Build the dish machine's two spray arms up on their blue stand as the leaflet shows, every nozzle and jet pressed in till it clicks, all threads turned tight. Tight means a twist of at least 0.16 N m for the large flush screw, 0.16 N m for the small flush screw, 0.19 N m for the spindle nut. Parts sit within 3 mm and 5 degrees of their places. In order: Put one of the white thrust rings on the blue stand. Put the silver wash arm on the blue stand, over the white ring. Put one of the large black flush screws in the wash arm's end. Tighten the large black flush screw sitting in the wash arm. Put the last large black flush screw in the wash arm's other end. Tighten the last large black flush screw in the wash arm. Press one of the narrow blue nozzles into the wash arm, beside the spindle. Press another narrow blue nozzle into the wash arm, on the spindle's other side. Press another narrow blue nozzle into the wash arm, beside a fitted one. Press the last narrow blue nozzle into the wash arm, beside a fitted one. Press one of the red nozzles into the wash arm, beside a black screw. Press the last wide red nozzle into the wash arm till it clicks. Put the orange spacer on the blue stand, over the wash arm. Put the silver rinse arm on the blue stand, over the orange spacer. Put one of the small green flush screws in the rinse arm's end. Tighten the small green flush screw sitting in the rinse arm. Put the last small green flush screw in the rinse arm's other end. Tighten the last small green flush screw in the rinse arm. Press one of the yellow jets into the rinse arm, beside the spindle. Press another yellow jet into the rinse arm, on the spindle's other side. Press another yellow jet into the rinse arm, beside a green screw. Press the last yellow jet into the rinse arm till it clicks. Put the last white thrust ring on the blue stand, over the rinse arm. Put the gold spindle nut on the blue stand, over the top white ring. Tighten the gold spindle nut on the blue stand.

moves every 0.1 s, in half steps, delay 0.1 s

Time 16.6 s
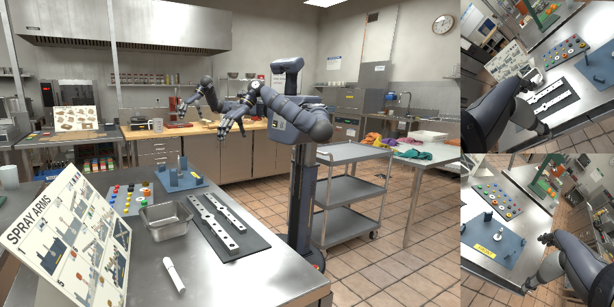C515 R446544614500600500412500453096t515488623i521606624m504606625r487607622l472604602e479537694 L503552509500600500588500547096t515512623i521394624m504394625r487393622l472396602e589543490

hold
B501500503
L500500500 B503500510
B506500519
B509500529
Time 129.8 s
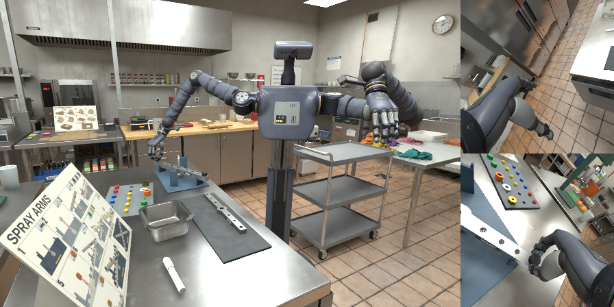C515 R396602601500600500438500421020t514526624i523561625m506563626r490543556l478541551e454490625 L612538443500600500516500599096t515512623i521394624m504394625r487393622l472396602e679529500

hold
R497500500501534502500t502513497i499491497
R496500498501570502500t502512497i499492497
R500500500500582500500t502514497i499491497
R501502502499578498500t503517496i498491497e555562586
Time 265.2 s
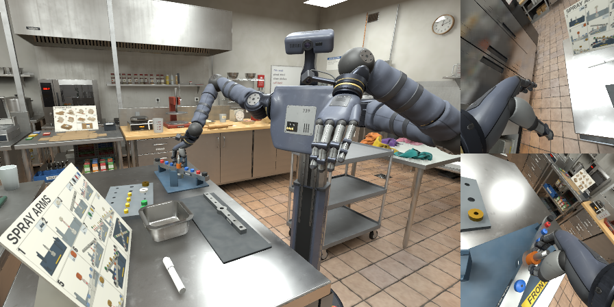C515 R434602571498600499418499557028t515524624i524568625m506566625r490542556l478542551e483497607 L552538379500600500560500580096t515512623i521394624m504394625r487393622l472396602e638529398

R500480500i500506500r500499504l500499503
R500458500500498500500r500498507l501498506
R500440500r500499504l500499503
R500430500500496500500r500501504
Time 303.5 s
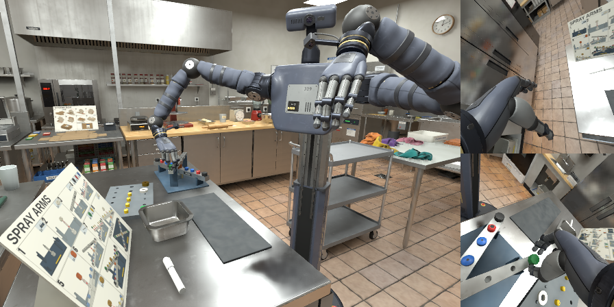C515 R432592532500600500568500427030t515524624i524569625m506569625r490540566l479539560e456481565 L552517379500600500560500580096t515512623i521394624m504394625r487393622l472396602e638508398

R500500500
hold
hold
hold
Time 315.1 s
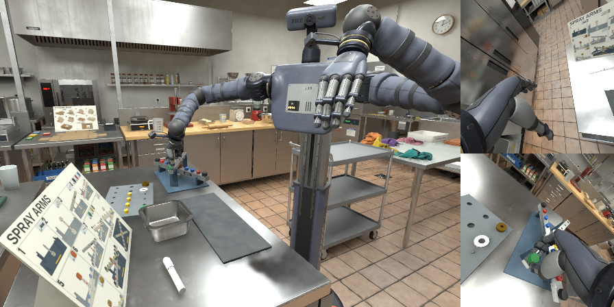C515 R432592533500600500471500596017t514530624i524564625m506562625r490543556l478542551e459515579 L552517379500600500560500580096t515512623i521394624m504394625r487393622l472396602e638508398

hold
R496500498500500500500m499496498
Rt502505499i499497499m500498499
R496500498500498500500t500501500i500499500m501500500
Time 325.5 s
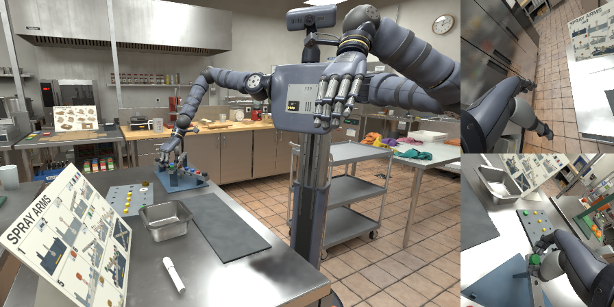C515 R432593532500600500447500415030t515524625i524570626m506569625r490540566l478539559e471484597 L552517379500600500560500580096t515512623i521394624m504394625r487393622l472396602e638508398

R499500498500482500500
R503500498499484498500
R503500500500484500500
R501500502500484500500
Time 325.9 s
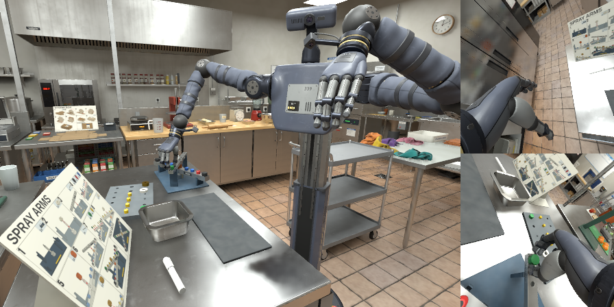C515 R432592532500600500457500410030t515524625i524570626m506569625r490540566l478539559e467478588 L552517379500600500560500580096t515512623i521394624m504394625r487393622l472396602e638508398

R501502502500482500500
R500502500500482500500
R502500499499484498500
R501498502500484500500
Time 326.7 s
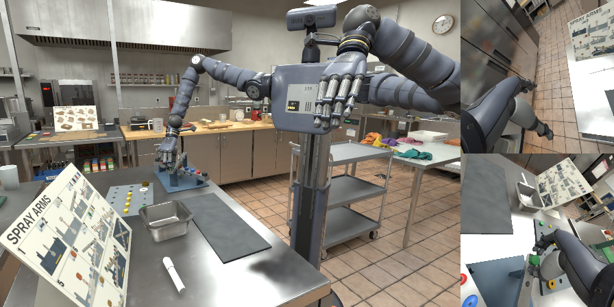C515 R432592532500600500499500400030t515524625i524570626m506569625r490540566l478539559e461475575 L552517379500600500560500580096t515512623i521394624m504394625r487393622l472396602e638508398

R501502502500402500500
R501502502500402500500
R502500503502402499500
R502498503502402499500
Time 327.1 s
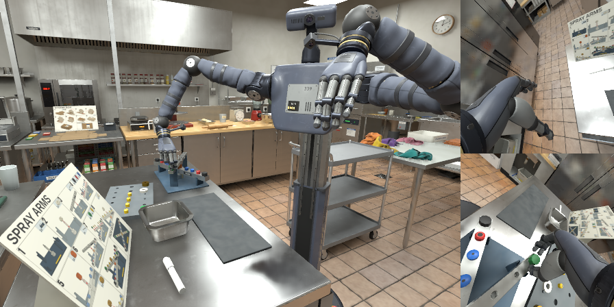C515 R432593532499600500567500426030t515524625i524570626m506569625r490540566l478539559e456480561 L552517379500600500560500580096t515512623i521394624m504394625r487393622l472396602e638508398

R501498502499404498500e483522427
R500500500499420498500
R499500498502456499500
hold
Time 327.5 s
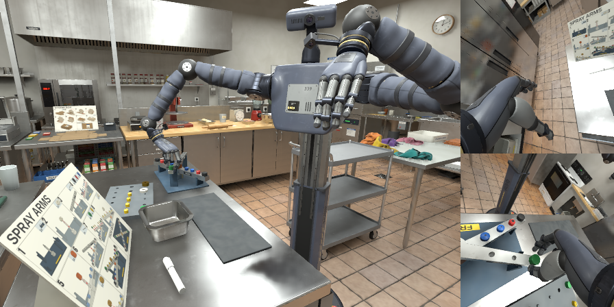C515 R433593533500600500596500472030t515524625i524570626m506569625r490540566l478539559e453484549 L552517379500600500560500580096t515512623i521394624m504394625r487393622l472396602e638508398

R500500503500500500500
hold
R501500502t500506500i500494500m500496501
R503498500500502500500
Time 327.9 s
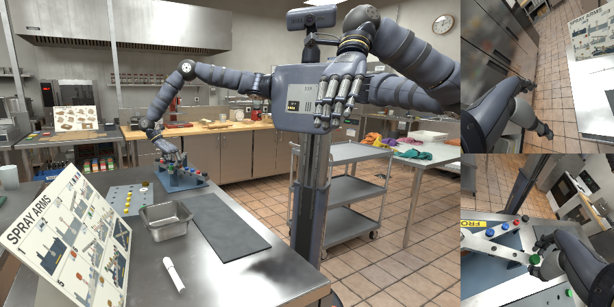C515 R432593533500600500596500474030t515524625i524570626m506569625r490540566l478539559e453484549 L552517379500600500560500580096t515512623i521394624m504394625r487393622l472396602e638508398

R503498500500504500500i500494500m500496500
R501500502500504500500t500503499i500498499
R501500502500506500500t500509497i499496498m500496498r500500499l501500499
R500500500500508500500t501515495i499493497m500493497r500500497l501500497
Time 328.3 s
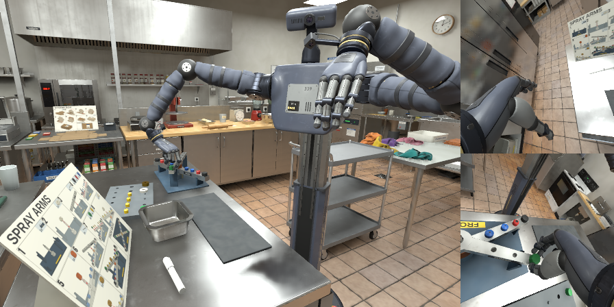C515 R433593533500600500596500471020t515529624i524563625m506565625r490540566l478539559e453484550 L552517379500600500560500580096t515512623i521394624m504394625r487393622l472396602e638508398

R502500499500524500500t502518494i499492497m500491496
R502500499500558500500t502520494i499491498m500490496r500500497
R502498499500584500500t502519494i499492498r500500497l501500498
R503498498500594500500t502514496i499495499m500493498l501500498
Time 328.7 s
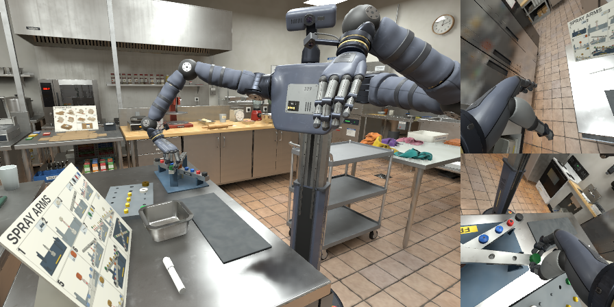C515 R433593533501600500582500443017t515531624i524562625m506564625r490540562l479539557e455482559 L552517379500600500560500580096t515512623i521394624m504394625r487393622l472396602e638508398

R502500496498596501500r500500497l500500498e524472566
R499500496498596501500t502512497i499496499m499494498r500500497l500500498
R499498496500596500500t501513496l500500498
R499498496500596500500t501514496i499495499r500501497l500501498
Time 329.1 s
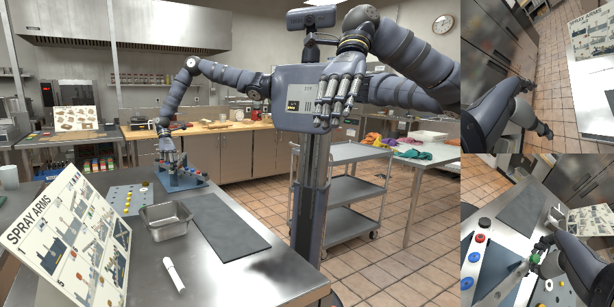C515 R433593533500600500514500401017t515530624i524561625m506564625r491540559l479540554e460476573 L552517379500600500560500580096t515512623i521394624m504394625r487393622l472396602e638508398

R499500496501584502500l500501498
R502500496501554502500t502513496i499496499e521500541
R500500497500528500500t502512497i499497499m500495498r499501499l500501499
R498500497500518500500t502510497i499498499m500496498
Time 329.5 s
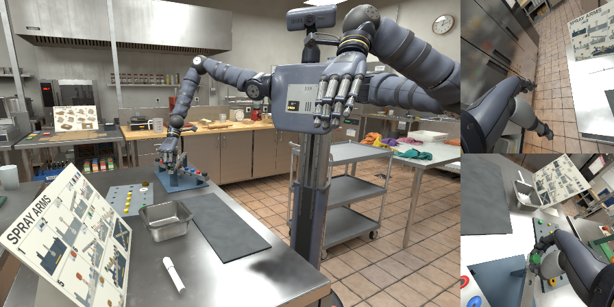C515 R433593533500600500471500404017t515530624i524561625m506564625r491541557l479541552e464476583 L552517380500600500560500580096t515512623i521394624m504394625r487393622l472396602e638508398

R498500497501518502500t502507498i500499499m500497499r499502499l500501499
R499498498501520502500t502509498
R499498498500520500500t502512497i500497499m500496498
R499500498500518500500t503516496i499495499m500494498
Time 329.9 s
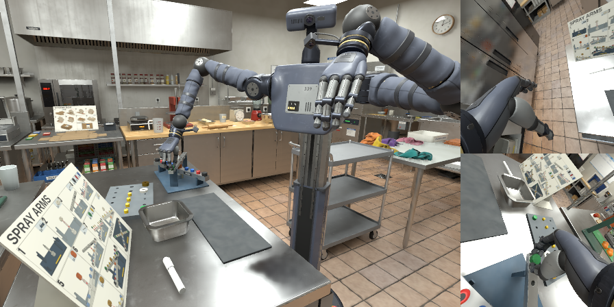C515 R433593532501600500457500410018t515530624i524562624m506564625r490543556l478542551e468479591 L552517379500600500560500580096t515512623i521394624m504394625r487393622l472396602e638508398

R499500498501518502500m500493497
R500500497501520502500i499494498m500492497
R500500497500524500500t502513496i499494498
R499500498500528500500t502512497i499495499m500493498e517530525
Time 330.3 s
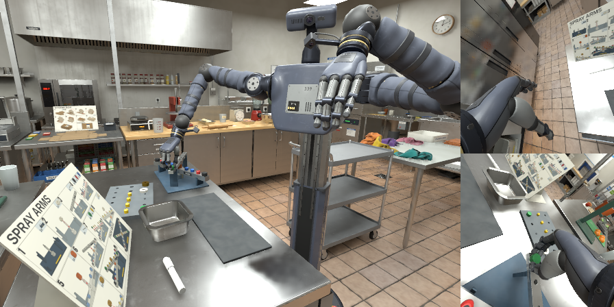C515 R433593532501600500441501419017t515531624i524561625m506564625r490543556l478542551e473488601 L552517379500600500560500580096t515512623i521394624m504394625r487393622l472396602e638508398

R498500497500530500500i499496499m500494498
R498500497501532502500t502511497
R498500497501534502500t502510497i499497499m500495498
R499500498498532501500t502510497
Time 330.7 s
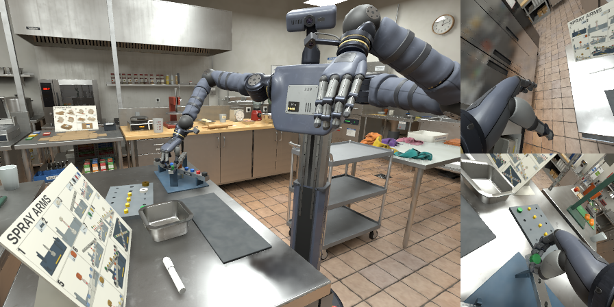C515 R433593532501600501426501433017t515530624i524561625m506564625r490543556l478542551e475492604 L552517379500600500560500580096t515512623i521394624m504394625r487393622l472396602e638508398

R497500500498520501500t502509498i500498500m500496499
R499500498500508500500
R499500498
hold
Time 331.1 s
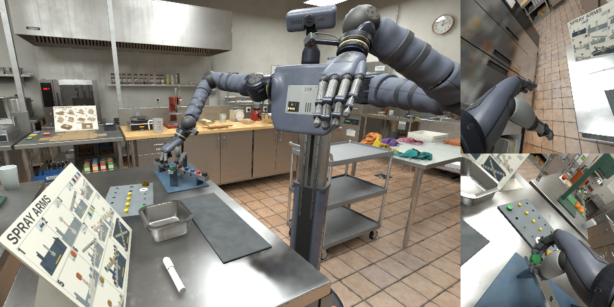C515 R432593532500600500418500443018t515530624i524561625m506564625r490543556l478542551e475493604 L552517379500600500560500580096t515512623i521394624m504394625r487393622l472396602e638508398

Rt503510497i499497499m500495498
R499500498500506500500t504520493i498493497m500491496r500500501l501500501
R497500500500512500500t505531487i498487495m500485493
R497500500500522500500t505534485i498485494m499484493l500500501
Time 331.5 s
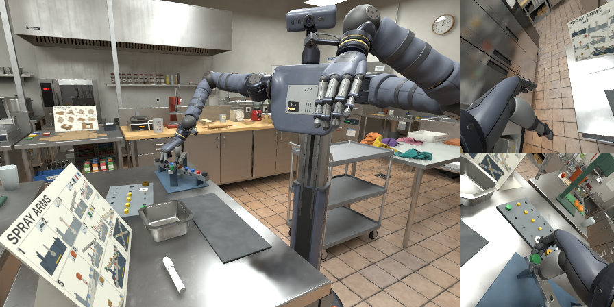C515 R432593532501600500415500447016t516531624i523560625m506563625r490543557l479542551e475494604 L552517379500600500560500580096t515512623i521394624m504394625r487393622l472396602e638508398

R499500498501534502500m499484493
R499500498501540502500r500501499l500500499
R497500500500542500500
R496500498500542500500t505533485m500483492
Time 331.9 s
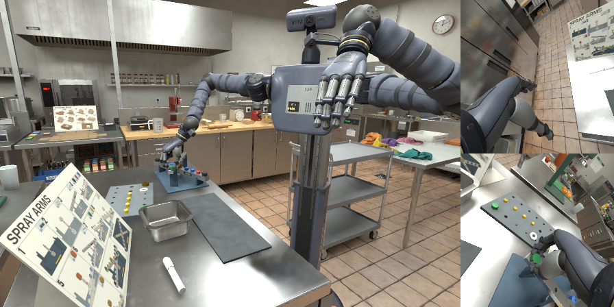C515 R432593532500600500404500472015t514532624i525559624m506563625r490543556l478542551e473497602 L552517379500600500560500580096t515512623i521394624m504394625r487393622l472396602e638508398

R497498500500542500500
R497500500500542500500
R497500500500542500500t509533485
R497500500502542499500
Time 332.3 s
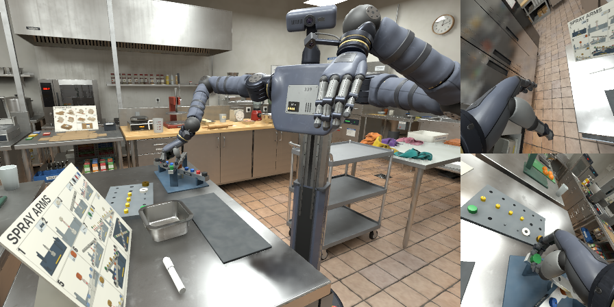C515 R432593532500600499400500502014t510532624i525558624m507565625r490543556l478542551e469501598 L552517379500600500560500580096t515512623i521394624m504394625r487393622l472396602e638508398

R496500501502542499500t512533485m498481491
R497500502501542502500
R498500501501542502500t515534485
R498500501500542500500
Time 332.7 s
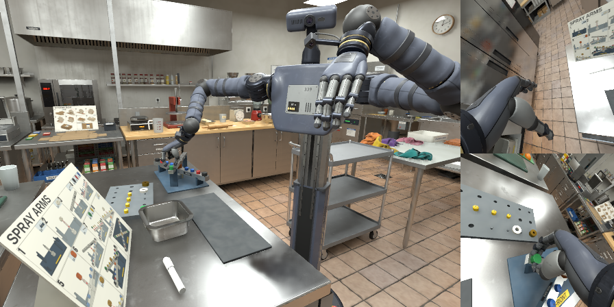C515 R432593531500600500407500536014t508532623i525557624m508565625r490543556l478542551e466505593 L552517379500600500560500580096t515512623i521394624m504394625r487393622l472396602e638508398

R498500501500540500500
R498498501502528499500t518534484m497480490
hold
Rt512534484i497490496m498477490
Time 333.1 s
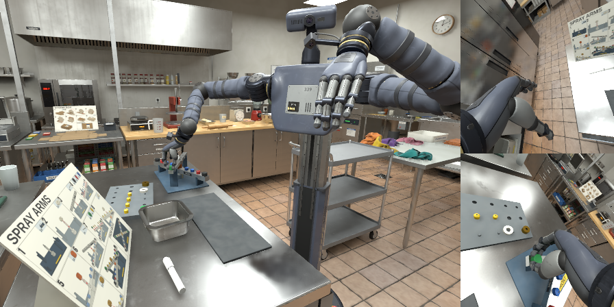C515 R431593532500600500414500551000t524547619i524556623m505559623r490543556l478542551e464508590 L552517379500600500560500580096t515512623i521394624m504394625r487393622l472396602e638508398

Rt495520490i498490496m500486494
R504498499500500500500
R506496498i497485494m498489495
Rt496516491m499489495
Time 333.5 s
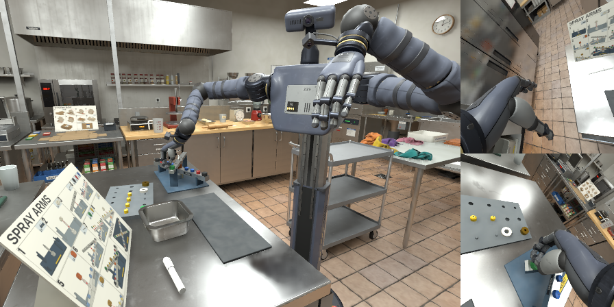C515 R430593532500600500414500552000t522550618i524558624m506555622r490543556l478542551e464508590 L552517379500600500560500580096t515512623i521394624m504394625r487393622l472396602e638508398

Ri497484494
Rm500489495
Rt498516492i498483494
Rt497513493i497485494m500491495l500500501
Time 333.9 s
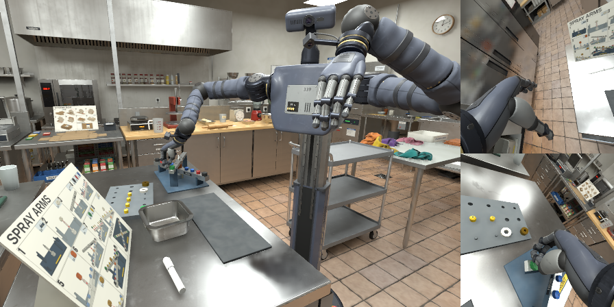C515 R430593532500600500414499552000t521551618i525558625m506554623r490543556l478542551e464508590 L552517379500600500560500580096t515512623i521394624m504394625r487393622l472396602e638508398

Rt496498500i498495498m500500499r500498503
Rt494479504i498507500m500511501r500498507l501498506
Rt494472505i499512501m500515502r500497508l501498508
Rt493469506i500511501m500515503r500499506
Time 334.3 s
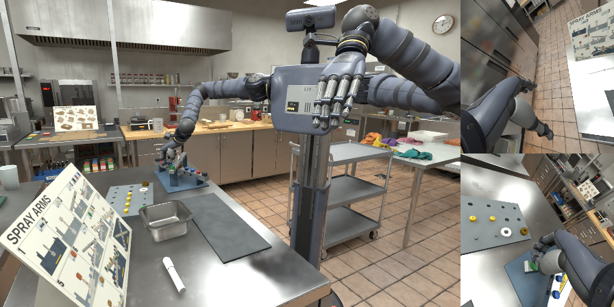C515 R429592532499600500414499552002t522546618i524563625m506562624r490541562l479540556e464508590 L552517379500600500560500580096t515512623i521394624m504394625r487393622l472396602e638508398

Rt491469506m500508502r500499503l500499504
Rt490478503m500502501r500500502
Rt497495501
Rt501505500
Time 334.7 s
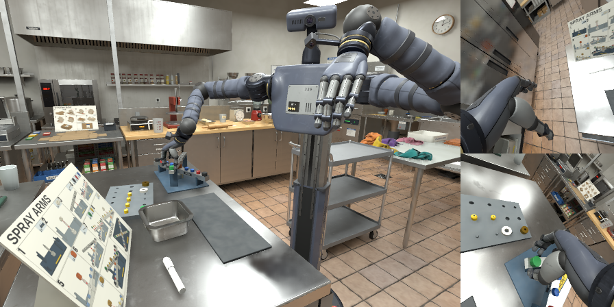C515 R431592532500600500414500551040t512514625i524570626m506570626r490540566l478539560e464508590 L552517379500600500560500580096t515512623i521394624m504394625r487393622l472396602e638508398

R499502498t503509500i499499500
Rt502507500
hold
hold
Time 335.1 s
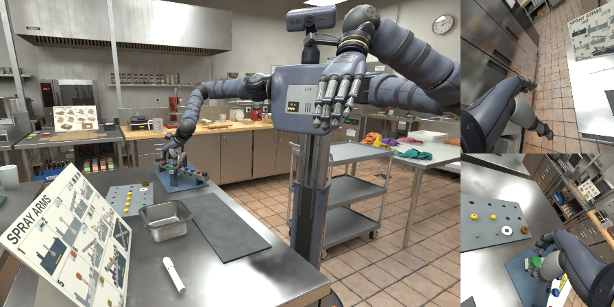C515 R431593532500600500414500551031t515524625i523569626m506569626r490540566l478539560e464508590 L552517379500600500560500580096t515512623i521394624m504394625r487393622l472396602e638508398

R503500500500498500500
R504502499500496500500
R503502498500494500500
R503500498499490498500
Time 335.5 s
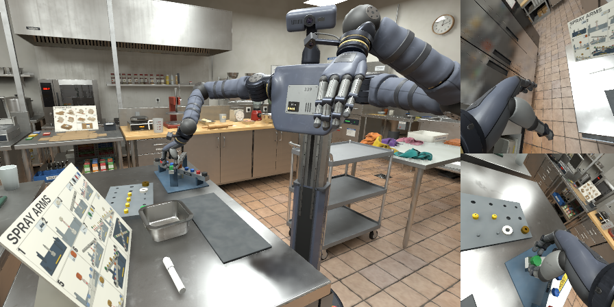C515 R431593532500600500413500549030t515524625i523569626m506569626r490540566l478539560e464508590 L552517379500600500560500580096t515512623i521394624m504394625r487393622l472396602e638508398

R503500498499476498500
R502500499500460500500
R502498499498454501500
R503498498498454501500
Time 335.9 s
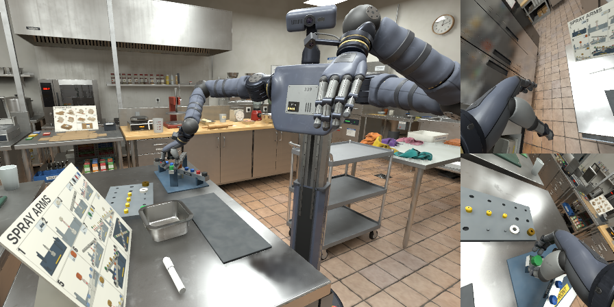C515 R432593531500600500403500525030t515524625i523569626m506569626r490540566l478539560e466504594 L552517379500600500560500580096t515512623i521394624m504394625r487393622l472396602e638508398

R503500498500454500500
R503500498500454500500
R503500498500454500500
R504500499500456500500
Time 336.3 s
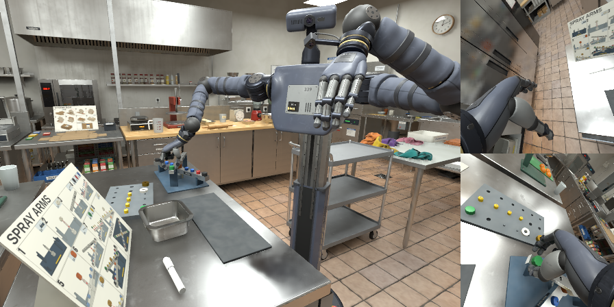C515 R433593530500600501401500490030t515524625i523569626m506569626r490540566l478539560e470499599 L552517379500600500560500580096t515512623i521394624m504394625r487393622l472396602e638508398

R504500499498456501500
R504498499497454500500
R504498499499454498500
R504500499500456500500
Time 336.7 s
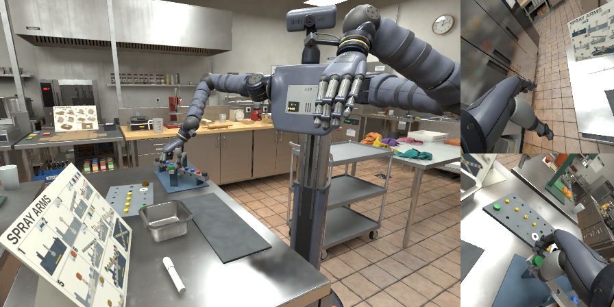C515 R434593530500600500410501456030t515524625i523569626m506569626r490540566l478539560e473495602 L552517379500600500560500580096t515512623i521394624m504394625r487393622l472396602e638508398

R503500500498462501500
R503500500498468501500
R503498500500470500500
R503500500500470500500
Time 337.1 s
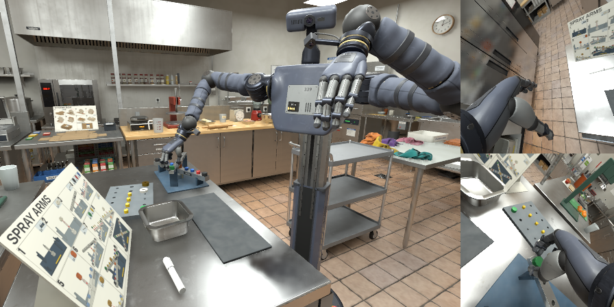C515 R434593530500600500425500434030t515524625i523569626m506569626r490540566l478539560e474492603 L552517379500600500560500580096t515512623i521394624m504394625r487393622l472396602e638508398

R503500500500470500500
R503500500499472498500
R503500500499482498500
R500500500500494500500
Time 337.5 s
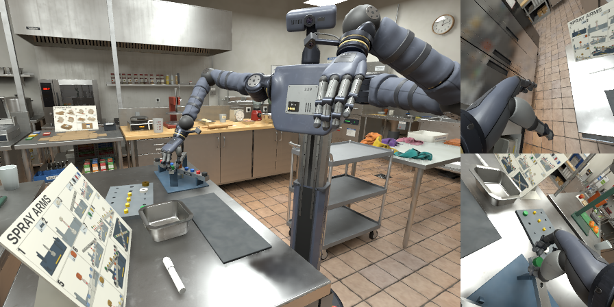C515 R435593530500600500439500421030t515524625i523569626m506569626r490540566l478539560e473489601 L552517379500600500560500580096t515512623i521394624m504394625r487393622l472396602e638508398

hold
hold
R491498509
R485498513
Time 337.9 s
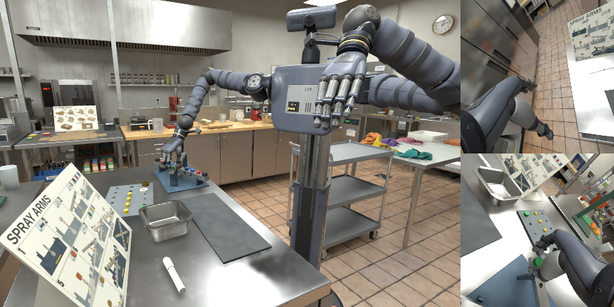C515 R434593531500600500439500421030t515524625i523569626m506569626r490540566l478539560e473488601 L552517379500600500560500580096t515512623i521394624m504394625r487393622l472396602e638508398

R488500511
hold
hold
hold
Rt500509500i500490500m500491500
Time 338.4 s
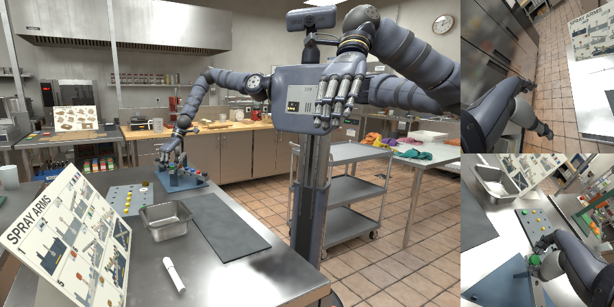C515 R432593532500600500439500421030t515524625i523569626m506569626r490540566l478539560e473488601 L552517379500600500560500580096t515512623i521394624m504394625r487393622l472396602e638508398

Rt500512500i500488500m500488500
Rt500509500i500492499m500492499
Rt501502499i500497499m500498499
Rt502515495i499494497m500493496r500500499l501500499
Rt503526490i498488496m499487494r500500497l501500497
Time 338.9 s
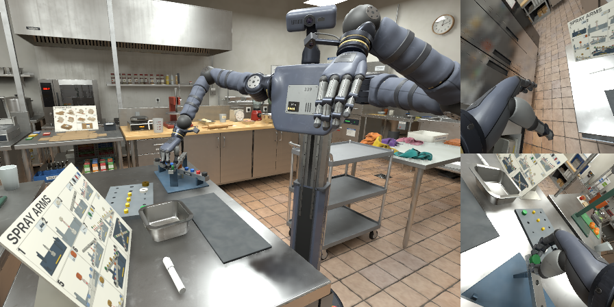C515 R432593532500600500439500421018t515529625i524560626m506563626r490540566l479539560e473488601 L552517379500600500560500580096t515512623i521394624m504394625r487393622l472396602e638508398

Rt503525491i498489496
Rt502525491m499487494r500500497
R500500500500510500500r500500497l501501497
R500500500500528500500
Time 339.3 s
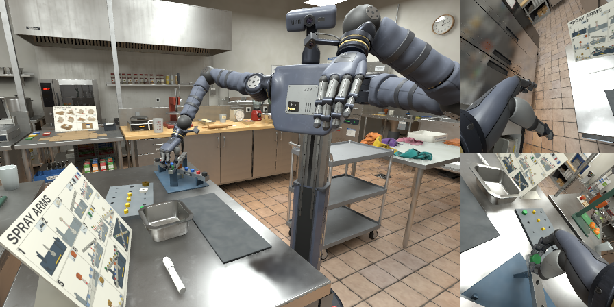C515 R433593532500600500437500423016t515530624i524559625m506563626r490540562l479539556e473488602 L552517379500600500560500580096t515512623i521394624m504394625r487393622l472396602e638508398

R499498498500538500500r500500497
R497498500500542500500t504524491r500501497l500500498
R496500501500544500500t507526490i498490496m499485493l500500498
R497500502501544502500t509529489i498489496m499483492r500501497l500500498
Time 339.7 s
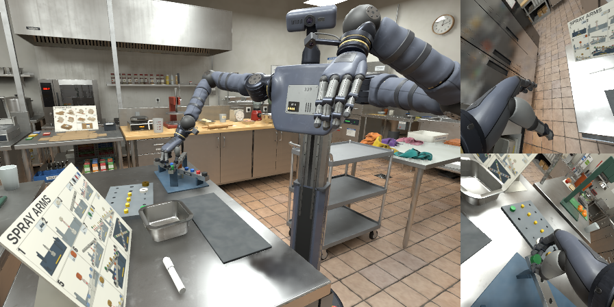C515 R433593532501600499416500445015t509531624i524558625m506564626r490541559l479540553e474493604 L552517379500600500560500580096t515512623i521394624m504394625r487393622l472396602e638508398

R497500502501544502500t511532486i498488495m499481491l500501498
R497500502502544499500t513533485m499480490r500501498
R495500503502544499500t515533486
R495500503500544500500t516531486i497491496r499501499l500501499
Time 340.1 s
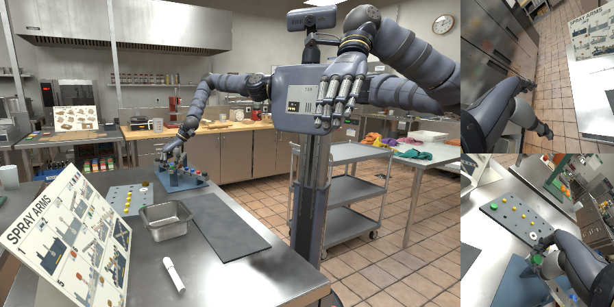C515 R432593532500600500403500474013t506532623i524555624m507564626r490542556l479541552e472497602 L552517379500600500560500580096t515512623i521394624m504394625r487393622l472396602e638508398

R496500505500544500500t517531487r499502499
R496500505503546500500t518530487i497493497
R495500506503546500500t520529488
R497500510502546499500t519528488i498495498
